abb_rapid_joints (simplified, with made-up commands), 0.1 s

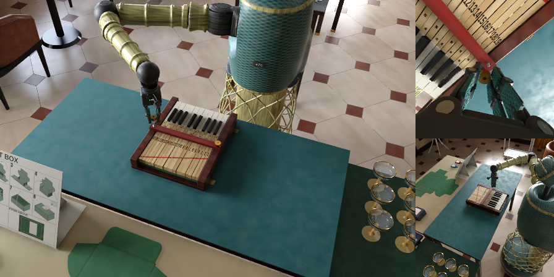R joints 101 76 80 126 -87 -89 -158, 565 -377 917, -1 0 -100, 46 -89 0, 22. Torso joints 587. Base. Camera 1642 158 2050, -66 -18 -73, -28 96 2
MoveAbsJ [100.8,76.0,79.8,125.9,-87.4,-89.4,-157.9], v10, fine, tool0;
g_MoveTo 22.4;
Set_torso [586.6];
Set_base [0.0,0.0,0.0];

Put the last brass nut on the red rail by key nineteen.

MoveAbsJ [100.8,75.4,79.7,125.3,-87.4,-89.2,-157.9], v30, fine, tool0;
g_MoveTo 14.8;
